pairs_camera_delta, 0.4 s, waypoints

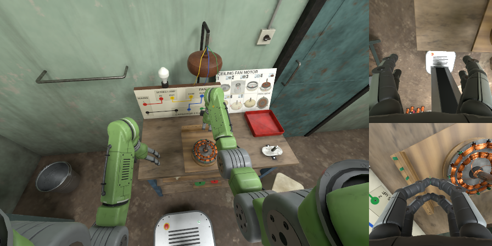R 136 27 862, 0 59 81, -27 78 -57, 0, tips 18 -5 145, 18 5 146, -18 4 145, -18 -5 145. L -196 177 663, 0 60 80, 99 -9 6, 126, tips 18 74 147, 18 -74 147, -18 -74 147, -18 74 147. Base. Camera 825, 0 -60 -80

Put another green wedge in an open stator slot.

R: position x=+9 y=+44 z=-24 rotation rx=-0.5 ry=+9.5 rz=+12.1 thumb thumb_x=+0 thumb_y=+24 thumb_z=-15 index index_x=+0 index_y=-35 index_z=-26 middle middle_x=+0 middle_y=-36 middle_z=-27 ring ring_x=+0 ring_y=+35 ring_z=-25 | L: position x=+0 y=+0 z=+0
